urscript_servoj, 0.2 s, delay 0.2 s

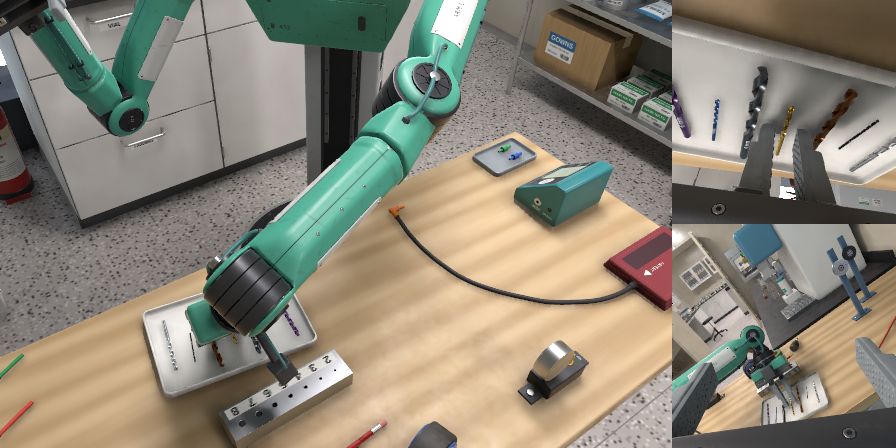R joints 20 24 27 132 -109 77 9, 536 -330 317, 83 56 -7, 49 -78 -39, 110. L joints 76 -5 -68 22 -87 98 -114, 718 -13 20, -40 -33 -85, 65 -76 0, 16. Torso joints 619. Camera 1187 216 684, -72 -13 -69, -19 98 2
servoj([0.3473, 0.4212, 0.4690, 2.3114, -1.9069, 1.3484, 0.1620]) # right
rq_move(0) # right
servoj([1.3269, -0.0862, -1.1954, 0.3779, -1.5261, 1.7174, -1.9864]) # left
rq_move(219) # left
set_torso([0.619])

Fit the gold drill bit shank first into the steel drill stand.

servoj([1.3279, -0.0891, -1.1960, 0.3707, -1.5263, 1.7178, -1.9908]) # left
rq_move(255) # left
